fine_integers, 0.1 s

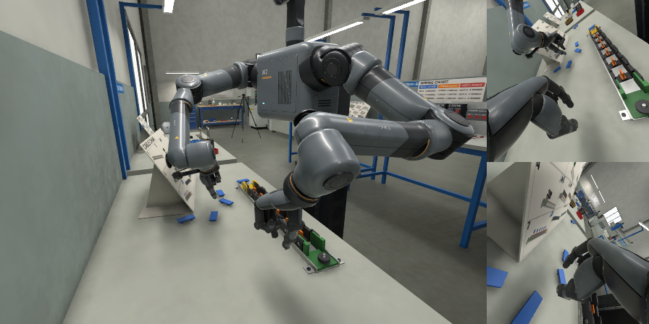R 368 -51 80, -30 -8 -95, -29 -94 17, 19, tips 17 21 123, 26 70 124, 6 43 74, -13 41 66. L 385 353 121, 1 -4 -100, -16 99 -4, 12, tips 17 -26 123, 25 -66 125, 6 -44 75, -13 -40 67. Base. Camera 657 702 410, -47 -84 -27, -87 49 -3
36805,-5075,8031,29433,-4819,-4305,1927,1695,2077,12321,2559,6965,12435,560,4344,7425,-1316,4070,6621,38507,35286,12073,-2484,31225,-616,1200,1711,-2632,12312,2523,-6591,12488,560,-4372,7474,-1312,-4043,6674,0,0,0

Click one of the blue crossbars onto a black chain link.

42793,-4088,7924,29857,-3700,-4734,2200,1619,1903,12319,2551,7267,12503,560,4372,7491,-1308,4100,6659,38532,35319,12016,-2470,31228,-598,1226,1722,-2639,12313,2498,-6575,12489,560,-4330,7454,-1326,-3992,6611,1,-3,-4
